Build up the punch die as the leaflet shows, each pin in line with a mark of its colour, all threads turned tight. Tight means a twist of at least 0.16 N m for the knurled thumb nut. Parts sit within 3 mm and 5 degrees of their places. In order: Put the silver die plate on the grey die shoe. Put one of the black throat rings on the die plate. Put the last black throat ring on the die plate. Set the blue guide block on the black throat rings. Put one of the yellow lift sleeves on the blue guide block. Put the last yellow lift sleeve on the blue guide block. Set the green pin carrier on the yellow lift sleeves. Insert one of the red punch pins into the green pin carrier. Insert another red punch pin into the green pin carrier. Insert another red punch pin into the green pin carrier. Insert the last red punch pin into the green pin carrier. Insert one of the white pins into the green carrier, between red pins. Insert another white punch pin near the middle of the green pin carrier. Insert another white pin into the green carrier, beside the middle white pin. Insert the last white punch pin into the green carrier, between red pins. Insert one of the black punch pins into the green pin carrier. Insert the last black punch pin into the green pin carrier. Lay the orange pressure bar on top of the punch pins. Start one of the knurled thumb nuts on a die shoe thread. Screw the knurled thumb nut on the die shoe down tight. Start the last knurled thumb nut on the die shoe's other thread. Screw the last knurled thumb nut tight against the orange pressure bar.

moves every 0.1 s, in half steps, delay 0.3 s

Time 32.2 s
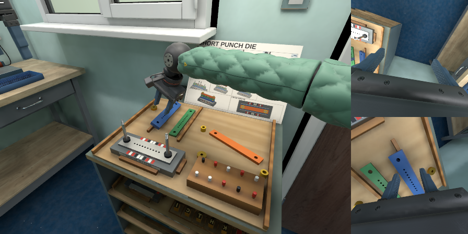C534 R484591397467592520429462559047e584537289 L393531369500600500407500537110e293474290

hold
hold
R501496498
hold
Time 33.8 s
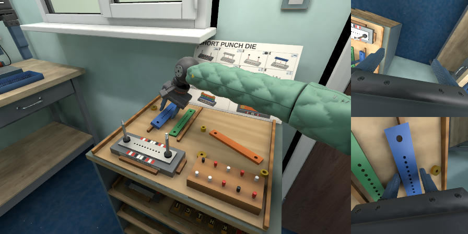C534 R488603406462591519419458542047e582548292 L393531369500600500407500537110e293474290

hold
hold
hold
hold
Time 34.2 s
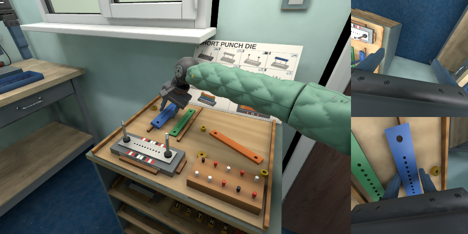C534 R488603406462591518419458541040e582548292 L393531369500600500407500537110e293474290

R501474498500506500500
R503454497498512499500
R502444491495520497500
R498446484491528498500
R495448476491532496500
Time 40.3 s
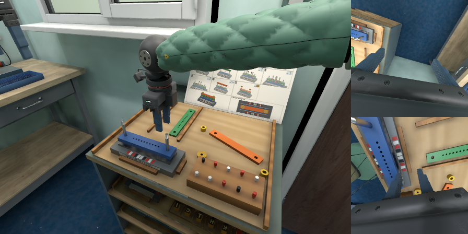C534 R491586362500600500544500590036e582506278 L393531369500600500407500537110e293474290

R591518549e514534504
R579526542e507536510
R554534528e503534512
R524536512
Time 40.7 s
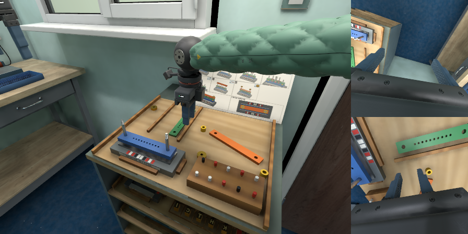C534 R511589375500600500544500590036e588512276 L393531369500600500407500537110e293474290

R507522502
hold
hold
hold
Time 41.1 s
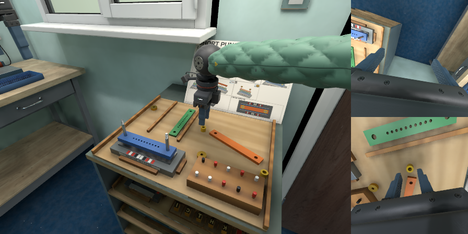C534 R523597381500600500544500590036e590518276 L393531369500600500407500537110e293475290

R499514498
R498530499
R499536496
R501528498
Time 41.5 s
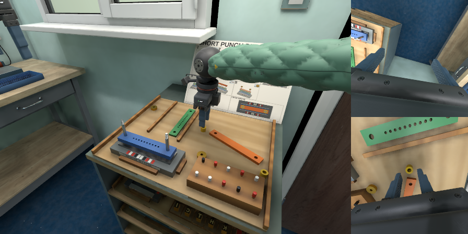C534 R523598381500600500544500590036e591518276 L393531369500600500407500537110e293474290

R501514498
hold
hold
hold
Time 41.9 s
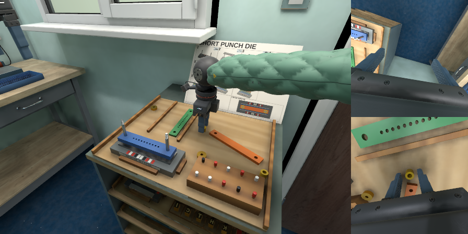C534 R523605381500600500544500590036e591522277 L393531369500600500407500537110e293474290

R501496498500500500474
hold
hold
hold
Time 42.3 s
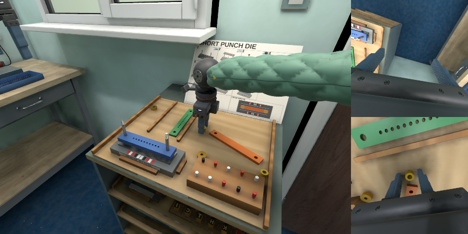C534 R523605381500600500544500590036e591522277 L393531369500600500407500537110e293474290

hold
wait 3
R499474496
R495450489
R479436471e496472493
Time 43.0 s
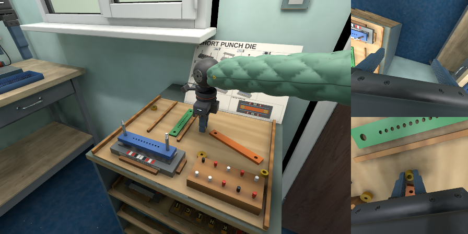C534 R523605381500600500544500590018e591522277 L393531369500600500407500537110e293474290

R463434450e496462487
R451440439
R448450434
R447454430
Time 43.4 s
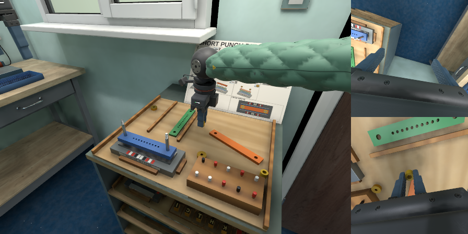C534 R520595377500600500544500590018e591517275 L393531369500600500407500537110e293474290

R449454429e497474488
R447452430e493468490
R447452432e490470493
R447454432e490472493
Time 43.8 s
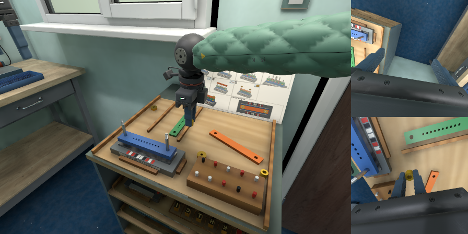C534 R508584363500600501544499590018e592509270 L393531369500600500407500537110e293474290

R450460435e490476494
R464476452e492488500
R479494471e493498506
R492502486
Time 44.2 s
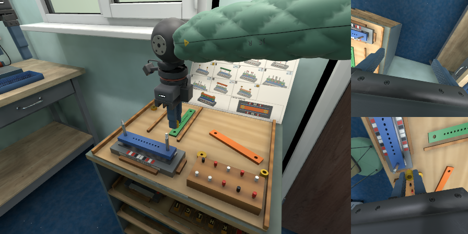C534 R496575348500600500544499590018e591501266 L392531369500600500407500537110e293474290

R498500494
hold
hold
R499508496
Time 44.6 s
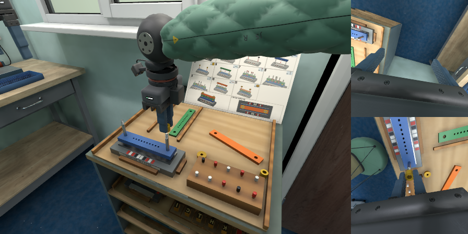C534 R492574343500600500544500590018e590498265 L393531369500600500407500537110e293474290

R499520496
R499528498
R501528498
R501530498
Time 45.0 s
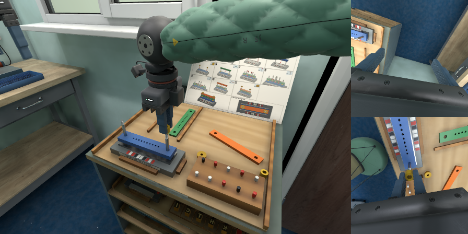C534 R492575343500600500544500590018e590498265 L393531369500600500407500537110e293474290

R501532498
R501542498
R501546498e497524520
R501538498e496518516
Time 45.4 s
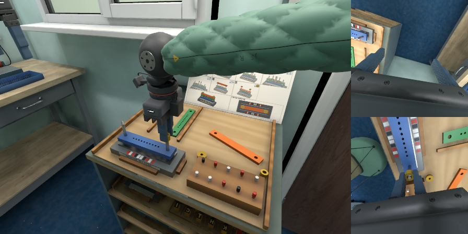C534 R492582343500600500544500590018e590502267 L393531369500600500407500537110e293474290

R499522498
hold
hold
hold
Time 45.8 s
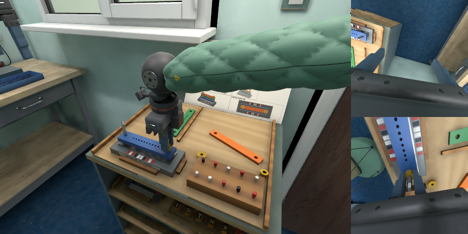C534 R492591343500600500544500590018e590505269 L393531369500600500407500537110e293474290

R501500498500500500514
hold
hold
R501498498
hold
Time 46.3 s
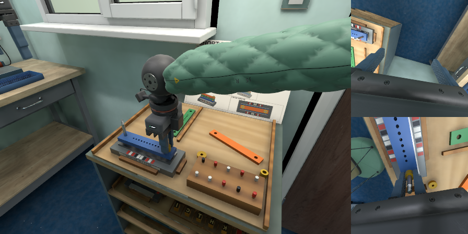C534 R492592343500600500544500590019e590506270 L393531369500600500407500537110e293474290

hold
hold
R501472498500502500500
R501444498499502498500
R501418496496504495500e484462494
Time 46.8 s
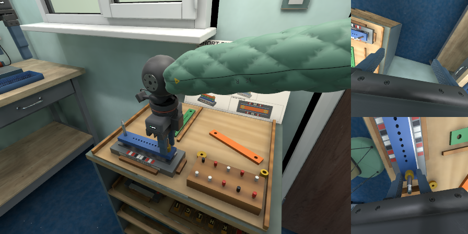C534 R492592343500600500544500590032e590506270 L393531369500600500407500537110e293474290

R503406495496504493500e479456493
R513418494496504495500e488466489
R529448492496504495492
R559478487496504495500
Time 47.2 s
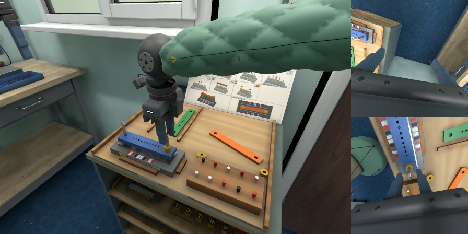C534 R492579343503600498546500589032e589501268 L393531369500600500407500537110e293474290

R584504482496506493500
R596522479496506493500e538520464
R596530479496506493500e538522464
R594534479495506491500e536526467
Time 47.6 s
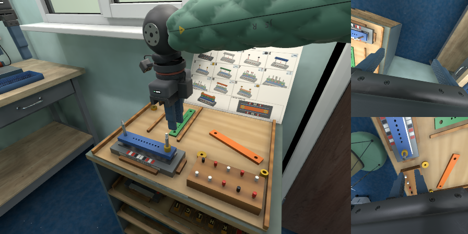C534 R501570341507600496549501587024e590495262 L393531369500600500407500537110e293474290

R592534480495504491500e533526470
R596534481495506491500e534528467
R596534481496506493500e532528466
R596536479496506493500e530528467
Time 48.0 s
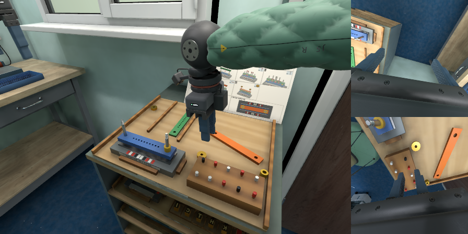C534 R522577337513599492553501585024e600500252 L393531369500600500407500537110e293474290

R596536479495506491500e529528469
R590540481495504491500e526532476
R580548481496504493500e522532481
R551544488496504495500
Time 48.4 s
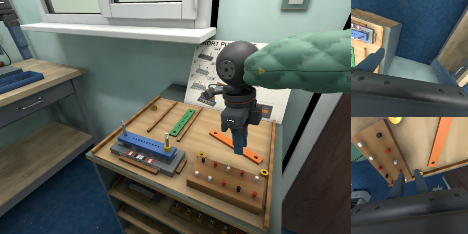C534 R543585333517598488557500582024e607505242 L393531369500600500407500537110e293475290

R523534493
R508518498
R501504498499500498500
hold
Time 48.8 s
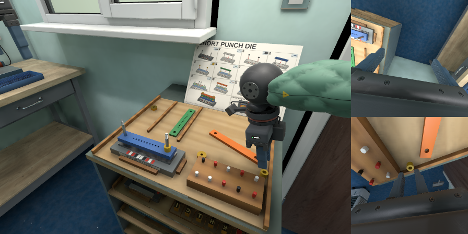C534 R557596331521596484559500581024e613511237 L393531369500600500407500537110e293475290

hold
R499510498505500505500
R498524499509500510500
R499534498
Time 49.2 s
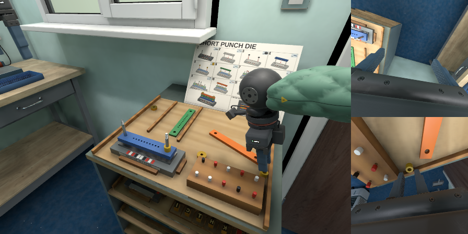C534 R558597330522596483559500581024e613512237 L393531369500600500407500537110e293475290

R502532499
R499520498
R499504498
hold
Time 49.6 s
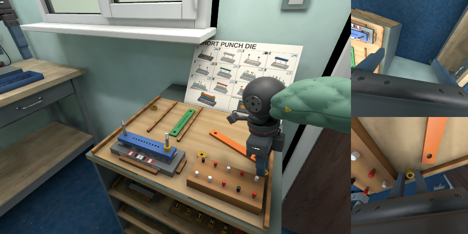C534 R557603330518598487559500581024e615515236 L393531368500600500407500537110e293475290

R501496498501500502500
hold
R501498498500500500486
hold
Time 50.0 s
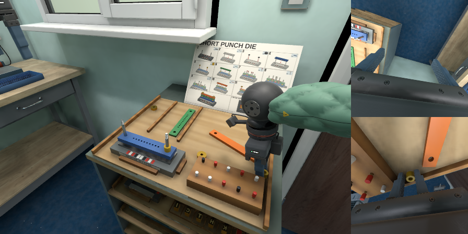C534 R557605331518598487559500581024e615517236 L393531369500600500407500537110e293475290

hold
hold
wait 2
R498470499e493488506
R492440502e490474503
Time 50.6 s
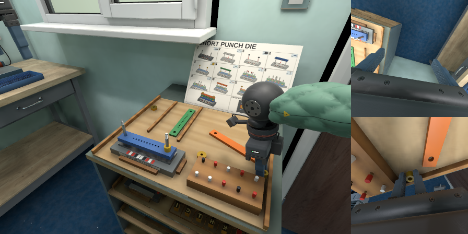C534 R557605330518598487559500581019e615517236 L393531369500600500407500537110e293475290

R473420506500498500500e481464514
R449418512500496500500e471462531
R429428520500494500500e462460548
R413440525500494500500
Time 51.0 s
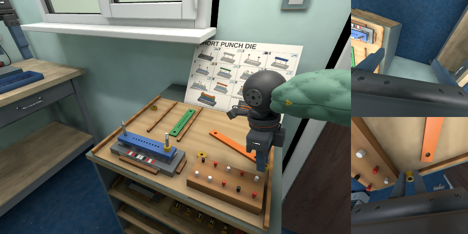C534 R556597331517598487559500581019e614514235 L393531369500600500407500537110e293474290

R406458527500496500500
R406468527500496500500e448476573
R401474526501496502500e442476575
R401480526501496502500e440482575
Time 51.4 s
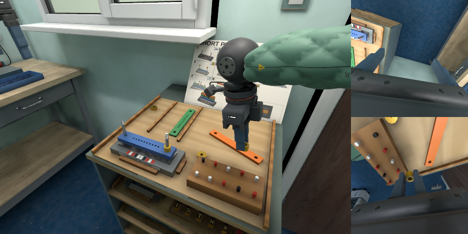C534 R539582336518598488556500583019e607504243 L393531369500600500407500537110e293474290

R398484527500494500500e435486579
R396486530e431488580
R398486529501496502500e430490576
R400486528502494501500e429494572
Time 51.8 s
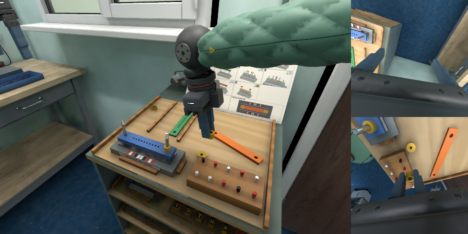C534 R517578343519598488553500585019e595498258 L393531369500600500407500537110e293474290

R402486528e427496566
R398484527500496500500e420496569
R399484527500494500500e419496565
R398484529e416500563
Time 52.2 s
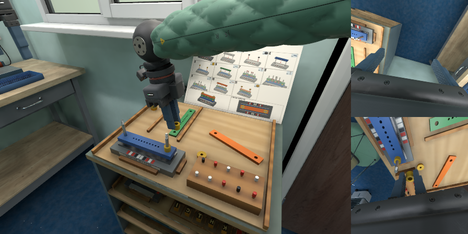C534 R494575350519598489550500587019e580494273 L393531369500600500407500537110e293474290

R400486528501496502500e416504561
R403490525501496502500e416508557
R421498521502496501500e428512547
R444508514502496499500
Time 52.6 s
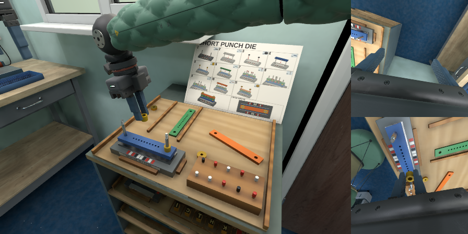C534 R472572356520598490547500588019e562492286 L392531369500600500407500537110e293474290

R475504507
R494500500
hold
hold
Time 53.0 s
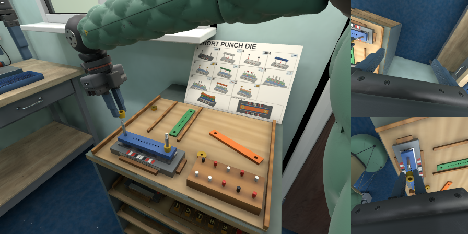C534 R456573361520598490545500590019e548492294 L392531369500600500407500537110e293474290

R499508498
R499520498
R501526498
R501526498
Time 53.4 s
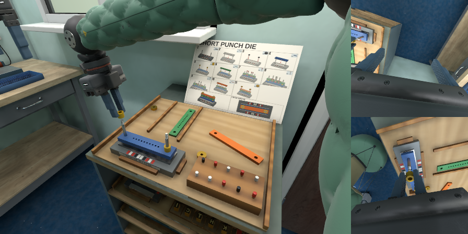C534 R456573361520598491545499590019e547493295 L393531368500600500407500537110e293474290

R501530496
R501532496
R499540498
R499548498e491530521
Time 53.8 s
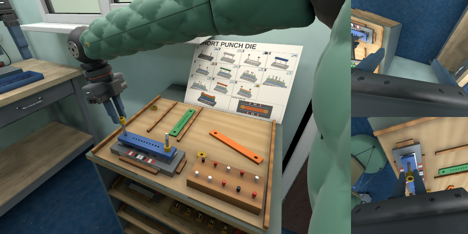C534 R456580361520598491545500590019e547495297 L393531369500600500407500537110e293474290

R501538498e492524517
R501520498e493520512
R501506498e494516510
Re494510508
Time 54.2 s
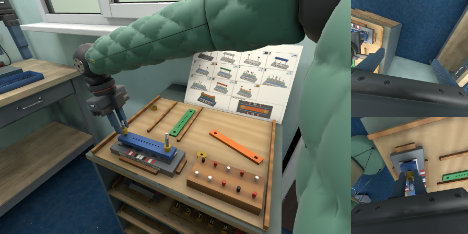C534 R456590361520598491545500590019e547500299 L393531369500600500407500537110e293474290

hold
hold
R501498498500500500513
hold
hold
